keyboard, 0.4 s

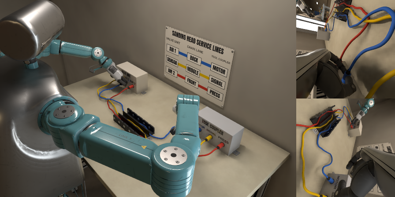R 154 632 773, 47 85 23, -43 0 90, 21, tips 16 22 106, 17 71 108, 6 44 74. L -140 740 1245, 40 85 34, -64 -1 77, 4, tips 21 -33 106, 19 -58 108, 6 -45 62. Base. Camera 774, 0 56 83, 100 0 0

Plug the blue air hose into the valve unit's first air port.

L> d9 w7 x4 thumb -1 0 1
